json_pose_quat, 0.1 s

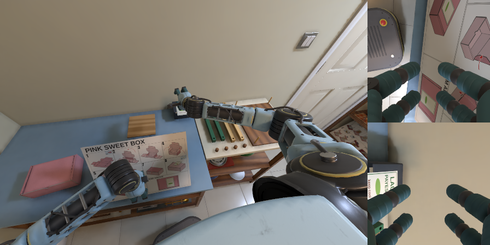R 645 -266 263, 88 -9 -46, 46 -5 89, 37, tips 19 -27 131, 19 26 131, -19 26 131, -19 -27 131. L 335 54 156, 14 -2 -99, 98 -14 14, 18, tips 19 17 131, 19 -17 131, -19 -17 131, -19 17 131. Base. Head -26 50. Camera 122 -35 747, 57 -28 -77, -44 -90 0
{"right": {"position": [0.645, -0.266, 0.263], "rotation": [0.387, 0.634, 0.572, 0.348], "gripper": 0.037, "thumb": [0.019, -0.027, 0.131], "index": [0.019, 0.026, 0.131], "middle": [-0.019, 0.026, 0.131], "ring": [-0.019, -0.027, 0.131]}, "left": {"position": [0.335, 0.054, 0.156], "rotation": [0.053, 0.753, 0.654, 0.048], "gripper": 0.018, "thumb": [0.019, 0.017, 0.131], "index": [0.019, -0.017, 0.131], "middle": [-0.019, -0.017, 0.131], "ring": [-0.019, 0.017, 0.131]}, "base": [0.000, 0.000, 0.000], "head": [-0.451, 0.879]}

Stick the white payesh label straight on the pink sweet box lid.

{"right": {"position": [0.655, -0.310, 0.212], "rotation": [0.403, 0.632, 0.558, 0.356], "gripper": 0.038, "thumb": [0.019, -0.028, 0.131], "index": [0.019, 0.027, 0.132]}, "left": {"position": [0.335, 0.055, 0.156]}}
